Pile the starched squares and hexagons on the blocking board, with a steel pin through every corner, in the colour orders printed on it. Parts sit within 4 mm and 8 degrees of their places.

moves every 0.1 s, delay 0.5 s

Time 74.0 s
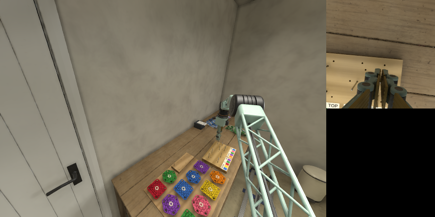C520 R640667486500600500571500570002e603546380

R500513500
R500513500
R500513500
R500508500
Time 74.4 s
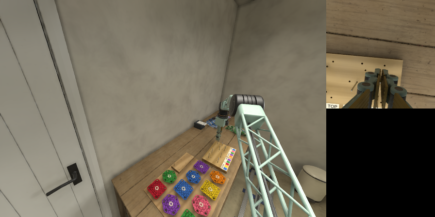C520 R640667486500600500571500570002e603546380

hold
hold
hold
R500500500500500500514
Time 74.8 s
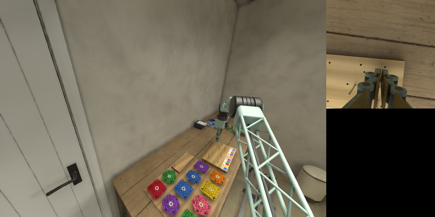C520 R640673486500600500571500570002e603548381

hold
hold
hold
hold
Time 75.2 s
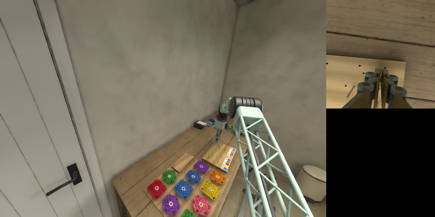C520 R640675486500600500571500570002e603549382

hold
R500494500
R500479500
R494467497
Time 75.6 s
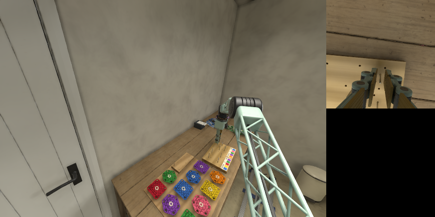C520 R640675486500600500571500570020e603549382

R481463490
R468472483
R457484477
R452496474
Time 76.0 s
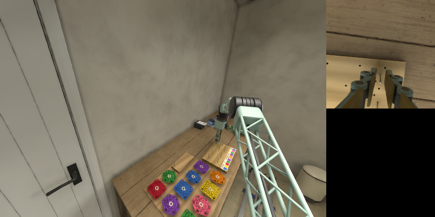C520 R640674486500600500571500570020e603549381

R449500473
R450499472
R450499472
R450500473
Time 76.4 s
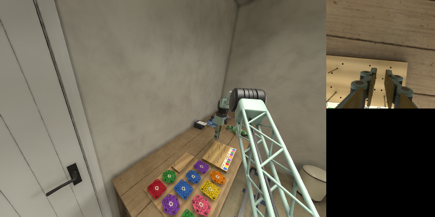C520 R633661482500600501571499570020e598535376

R450500473
R450499474
R450499473
R450500473
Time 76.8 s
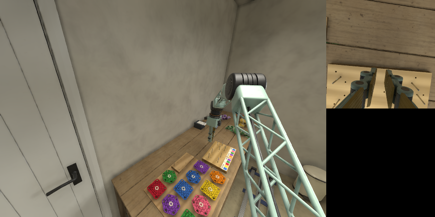C520 R612660471501600501571498570020e586518369

R450500473
R450500474
R450500473
R450500473
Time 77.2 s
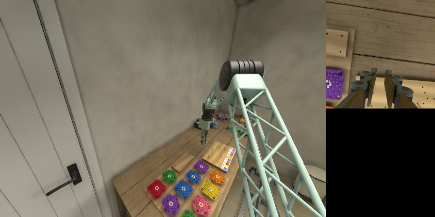C520 R591660459501600502571498570020e574507363

R450500474
R450500473
R450500474
R450500473
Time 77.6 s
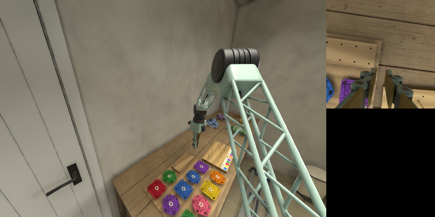C520 R569660447501600501571498570020e562498356

R450503474
R454508476
R464518482
R477526488
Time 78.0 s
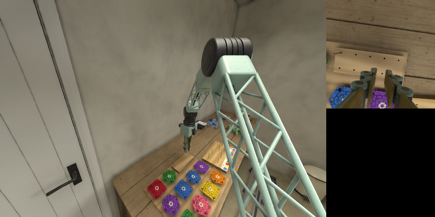C520 R548660435501600501571498570020e550492350

R490528496
R498523499
R501517501
R500510500
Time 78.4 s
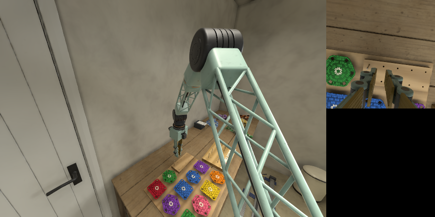C520 R527661424501600501571498570020e538489345

hold
R500501500
hold
hold
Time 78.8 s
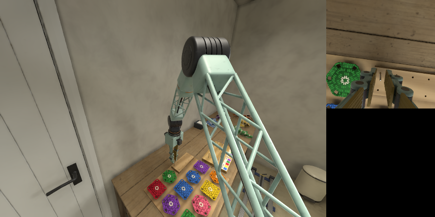C520 R521672421501600500571499570020e533493350

R500500500500500500480
hold
hold
hold
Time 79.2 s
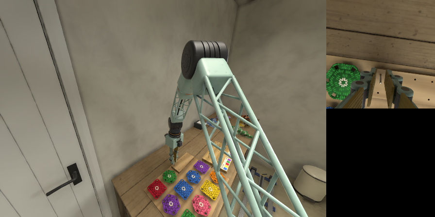C520 R521674421500600500571500570020e534495352

hold
hold
R500494500
R500482500
R504469502
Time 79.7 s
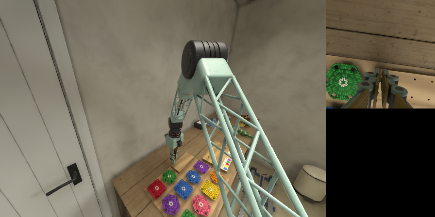C520 R521674421500600500571500570003e534495352

R513460507
R525463513
R538473519
R545486523
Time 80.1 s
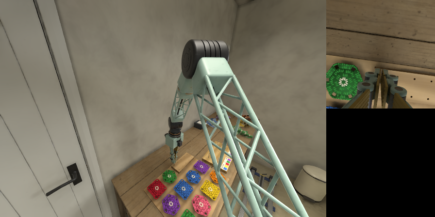C520 R521672421500600500571500570002e534494351

R549492525
R549495526
R549498525
R549500525
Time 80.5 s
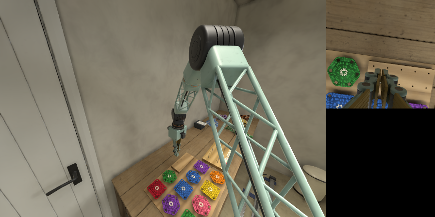C520 R529657425500600500571500570002e538487344

R550501525
R550501525
R550501525
R549501525
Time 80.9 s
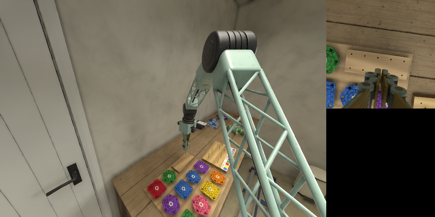C520 R549653435499600499571502570002e550489347

R549502525
R550501525
R550501525
R549501526
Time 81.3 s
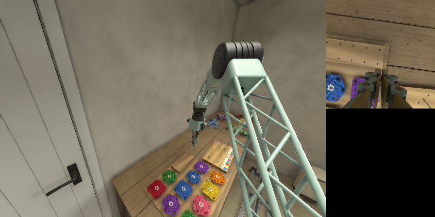C520 R570653446499600499571502570002e562495353

R549502526
R549502525
R549503525
R549507525
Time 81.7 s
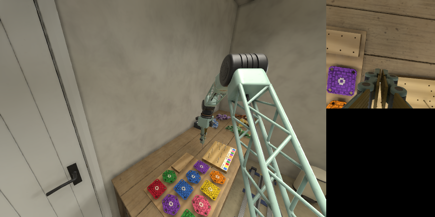C520 R591653457499600499571502570002e573503359

R547513524
R540520521
R528527515
R515528509
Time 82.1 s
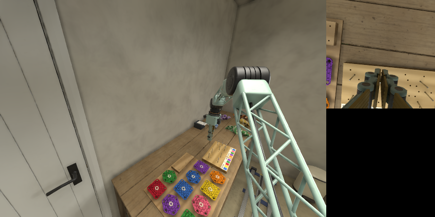C520 R612653467499600499571502570002e585513366

R505522504
R501512501
R499505500
hold
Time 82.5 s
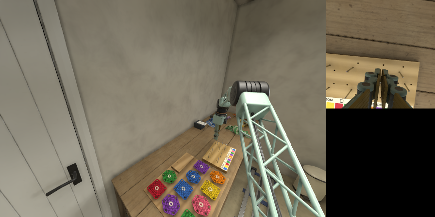C520 R630659476498600498571502570002e596528373

hold
hold
R500503500
R500508500
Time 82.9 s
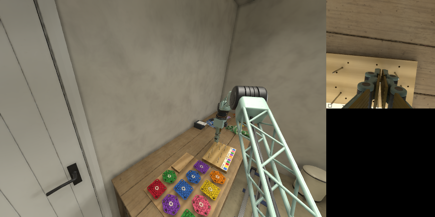C520 R633667478500600500571500570002e599534376

R500511500
R500513500
R500514500
R500514500
R500508500
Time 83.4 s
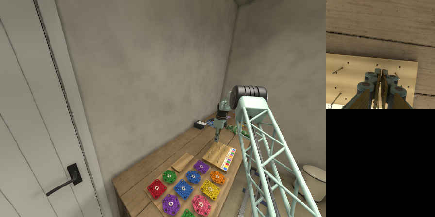C520 R633667478500600500571500570002e599534376

R500502500
hold
hold
R500501500500500500514
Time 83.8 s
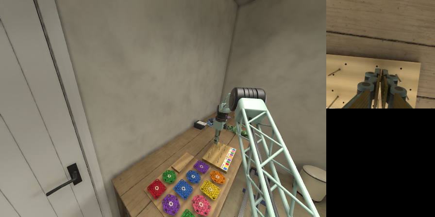C520 R633673478500600500571500570002e599537377

hold
hold
hold
R500498500
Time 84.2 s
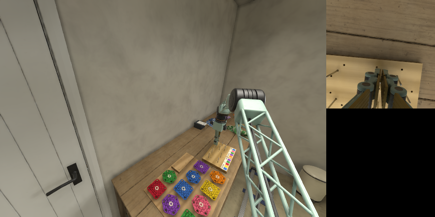C520 R633675478500600500571500570002e599538378

R500490500
R500480500
R498471496
R496469491
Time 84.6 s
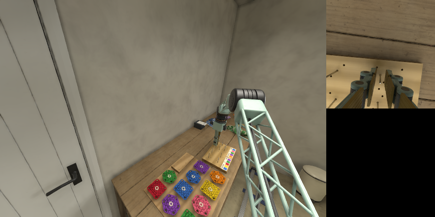C520 R633675478500600500571500570020e599538378

R494480485
R493497481
R495506486
hold
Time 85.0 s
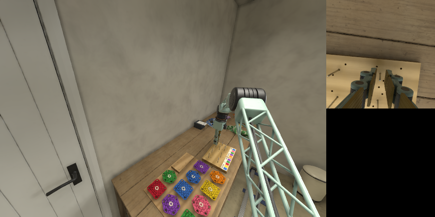C520 R633671478500600500571500570020e599536376

hold
hold
R493500484499503500540
R487500467500507500540
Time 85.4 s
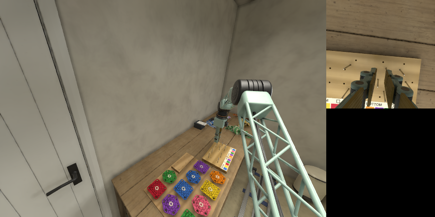C520 R630663472500600501571499570020e597526371

R482498455501509500540
R480499450500510500540
R478500447499510501540
R479498447498510501540
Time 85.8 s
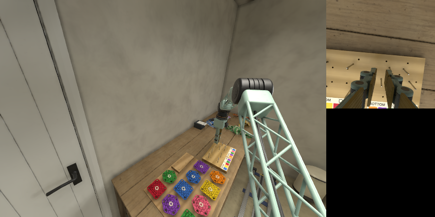C520 R630664471500600500571500570020e597525371

R479499447498510501540
R478500447497511501540
R479499446497511501528
R479500447497510501500
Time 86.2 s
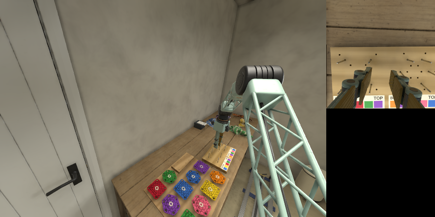C520 R623664454501600502579498561050e593511361

R479502447498510501500
R480507449498510501500
R482516451497509501500
R484524458497508501500
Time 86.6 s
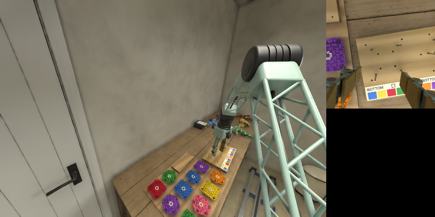C520 R614664431501600502588498548097e588496349

R489529472498506501500
R494528485498503501500
R498519495
hold
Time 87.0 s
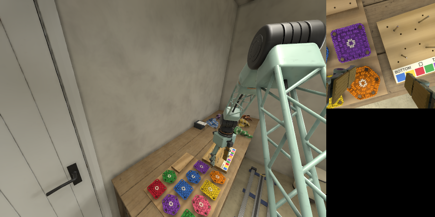C520 R605665409501600502594498534111e584486339

hold
hold
R500507500
R500514500
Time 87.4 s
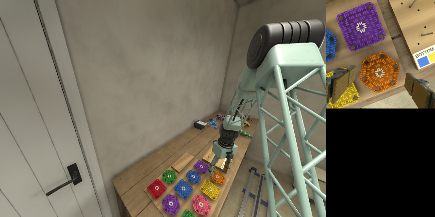C520 R600676396501600501597499526111e584487341

R500516501500501500500
R500511500
R500505500
R500502500
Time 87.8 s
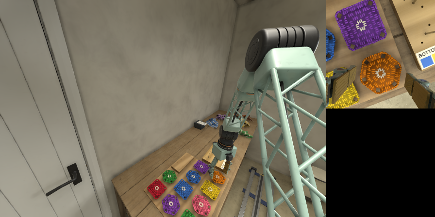C520 R600678396500600500597500526111e584489342

hold
hold
R500500500500500500482
hold
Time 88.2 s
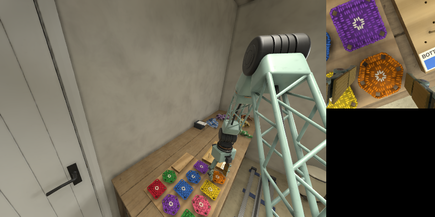C520 R600683396500600500597500525111e585492346

hold
hold
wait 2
R500498500
R500486501500500500493
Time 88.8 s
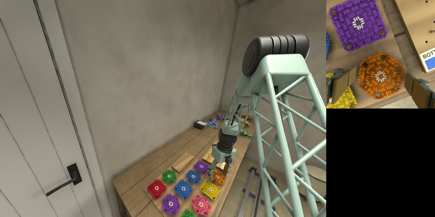C520 R600683396500600500597500525107e585493346

R502473504500500500504
R508465514
R515466527500499500500
R521473537
R525481542
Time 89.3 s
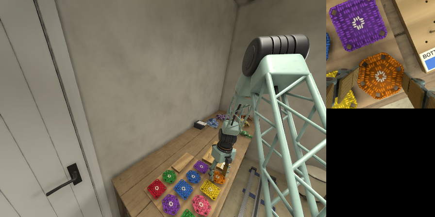C520 R600683396500600500597500525097e585492346

R527489546500499500500
R527494547
R527497548
R527499548502499499500
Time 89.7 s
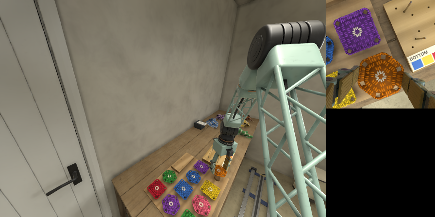C520 R603670402500600500597500526097e584487340

R528501548
R528502547
R527502547
R527501547502499499500
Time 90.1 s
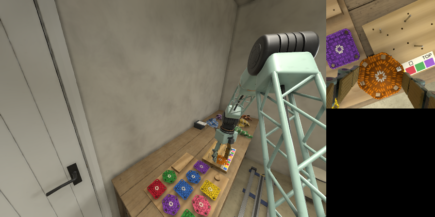C520 R614664420499600498596502527097e589493345

R527502548
R527503547503499499500
R526505545
R524507540
